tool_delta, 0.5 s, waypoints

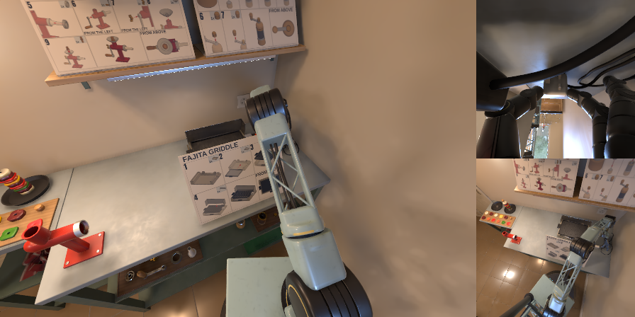R 210 655 725, 26 71 -65, 93 -1 36, 43, tips 0 -35 175, 30 96 176, 0 31 178, -30 95 176. Base. Camera 704, 0 72 69, 100 0 0

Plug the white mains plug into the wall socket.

R504500498500500500486t500507498i500500500m500489497r500500500 B500500500
